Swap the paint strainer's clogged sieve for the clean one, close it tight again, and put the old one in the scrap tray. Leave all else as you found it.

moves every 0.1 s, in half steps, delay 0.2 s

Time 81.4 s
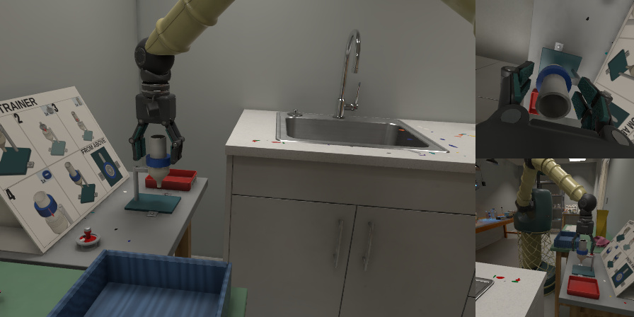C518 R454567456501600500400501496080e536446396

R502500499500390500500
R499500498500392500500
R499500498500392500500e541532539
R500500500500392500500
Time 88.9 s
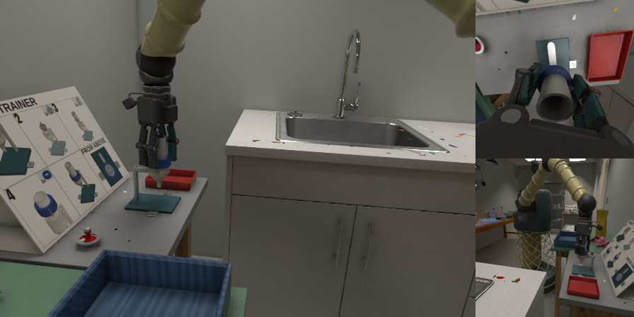C518 R455568457500600500550500587057e510444373

R499498498500504500520
hold
hold
hold
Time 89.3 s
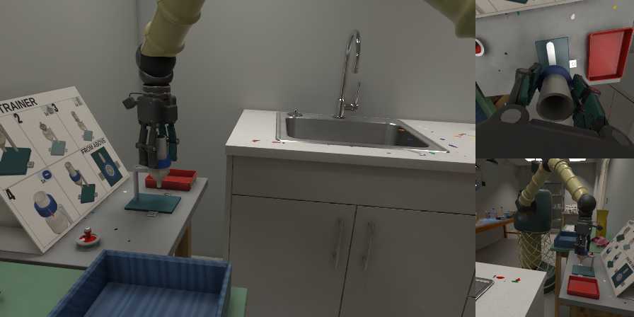C518 R454568457500600500551500586070e510444373

R502496499
R502474499
R499450498
R498430495502500505500
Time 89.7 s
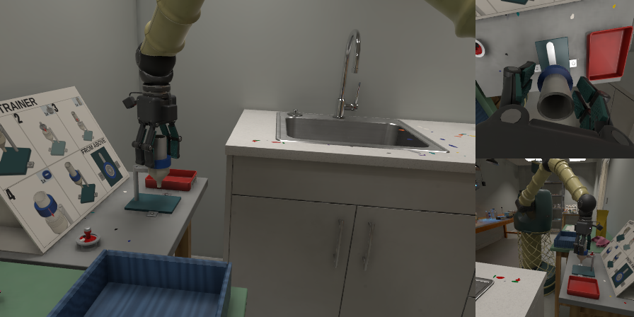C518 R455566457500600500552500586076e510443372

R495426489504500509500
R488436477508500514500
R481454460512502517500e530444459
R472474440513502520500
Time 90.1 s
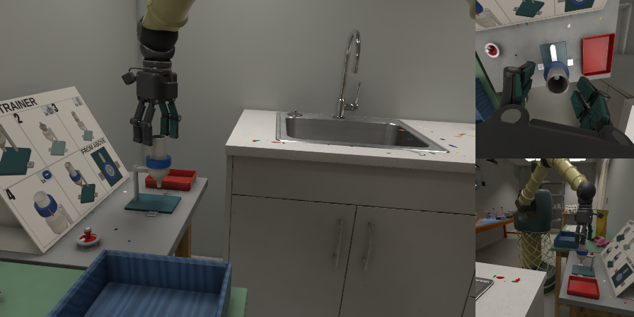C518 R453552454493600504552500586077e515433366

R466492428515500524500
R460516419516500526500
R457534412517502530500
R458550414518502531500
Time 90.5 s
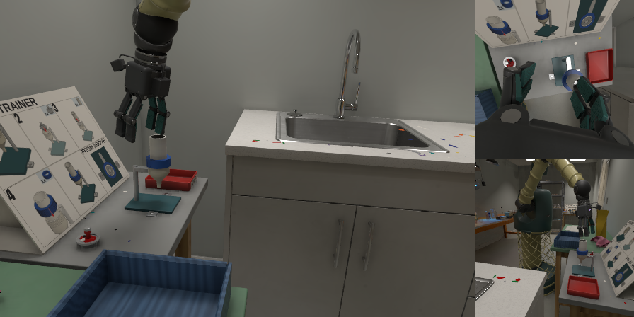C518 R446550439476596515553500585077e520423356

R460558419518500531482
R463566425518500531500
R465572430518500531500
R467576434518500531500e520550600
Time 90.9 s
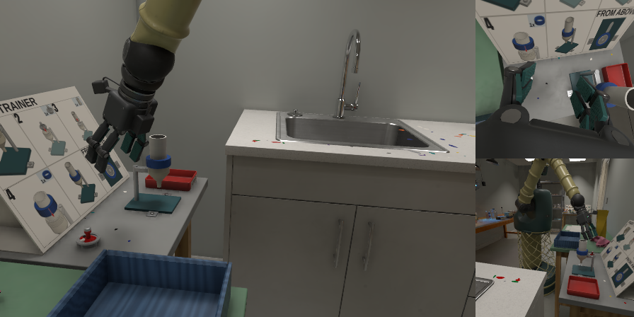C518 R437562421456585528554500584061e524421359

R470576441517502530500
R476564456514500527500
R485548470511500519500
R494526487505500511500
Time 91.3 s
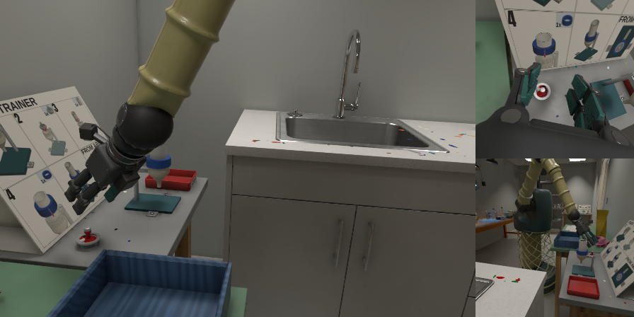C518 R431578409440570539554500584059e525434377

hold
R499502498
hold
hold
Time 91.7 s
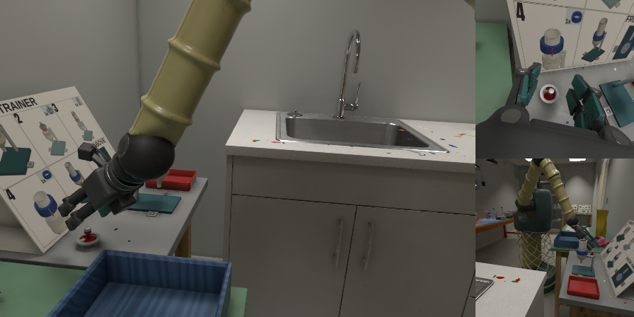C518 R430581407437566541554500584059e525438382

hold
hold
R493514505500500500476e500520520
R489530509e502538539
R491536508e500538535
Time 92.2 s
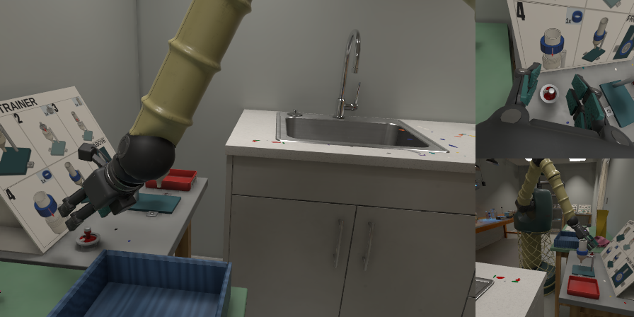C518 R430581407437566541554500584058e525440384

R497528503
R501512497
R501502497
R500500500
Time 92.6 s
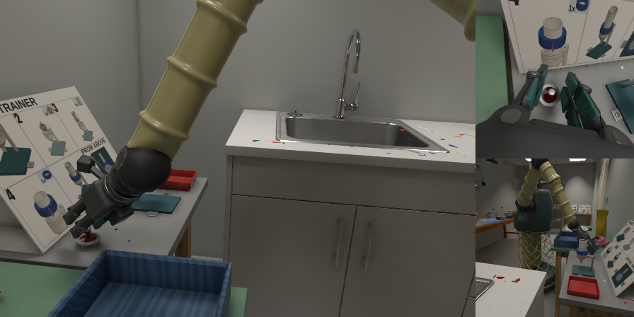C518 R428588409437566541554501584035e525446389

hold
hold
hold
R500500500500500500465
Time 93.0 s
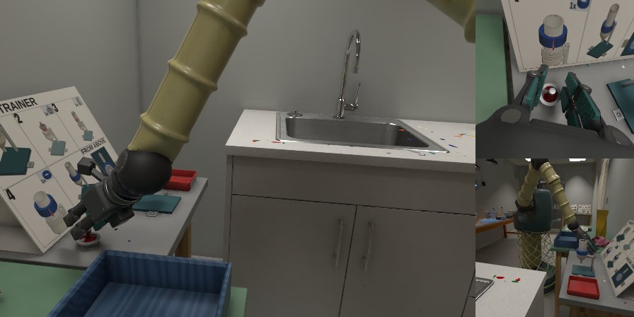C518 R428588409437566541554501584035e525446389

R500500500
hold
hold
hold
hold
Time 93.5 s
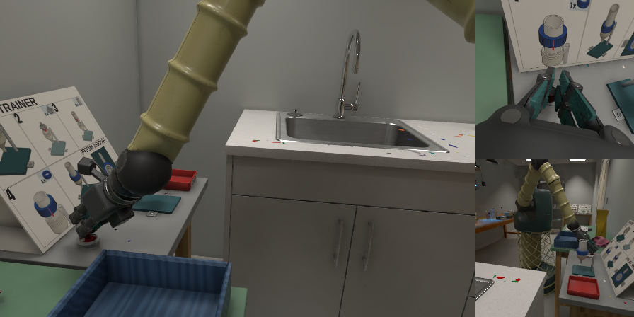C518 R428588409437566540554501584011e525446389

R499494498
R499484498
R500470500
R500458500
R502464499
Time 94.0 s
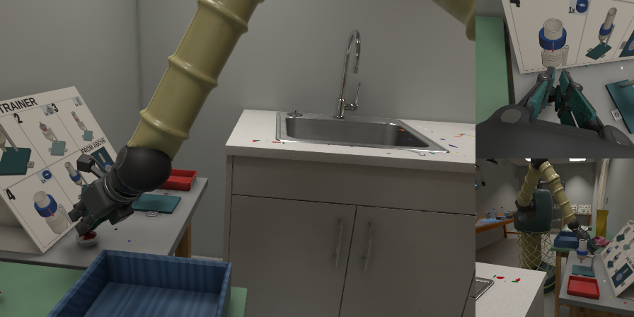C518 R428585409436566541554501584011e526444388

R501482497
hold
R498500501
hold
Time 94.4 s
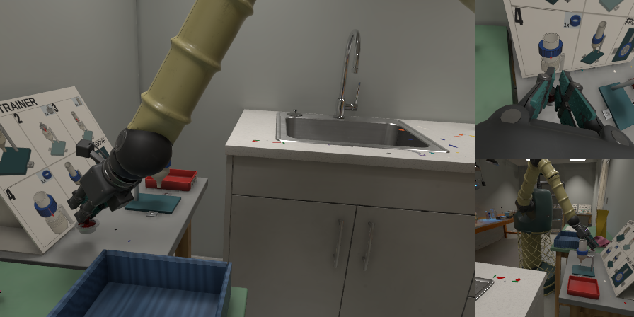C518 R428580408437566541554501584011e528440386

hold
R508476499e508476483
R522450499500502500500e524454470
R543428508500506500500
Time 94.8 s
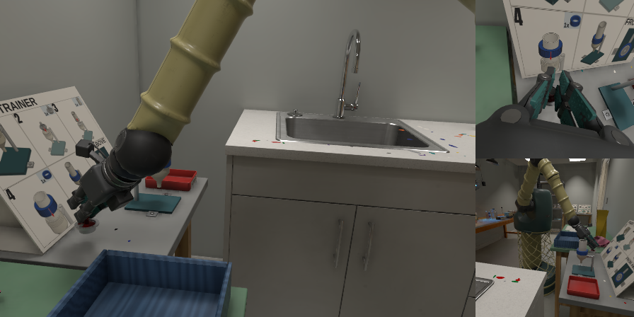C518 R429579409436566540554501584011e529438384

R560420517502506499500
R570424530500506500500
R575432541500506500500e582446484
R576440550499506498500
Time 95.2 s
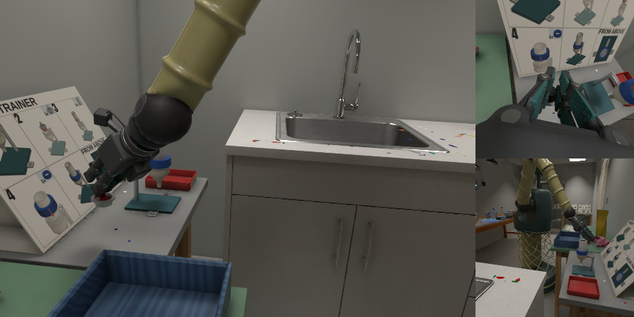C518 R441562412438565543558500582011e543425380

R577448560499506498500
R571456573500506500500
R566464585502506499500e569486507
R556474593502506499500e550494509
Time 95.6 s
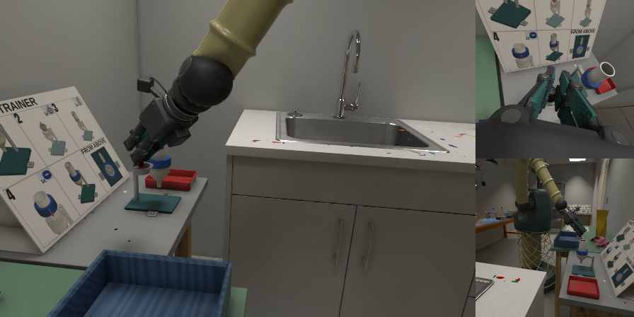C518 R457550425440566545561501580011e562417380

R543482597500506500500e538506518
R530496603499508498500e524518529
R519506608e507528536
R504516609502506499500
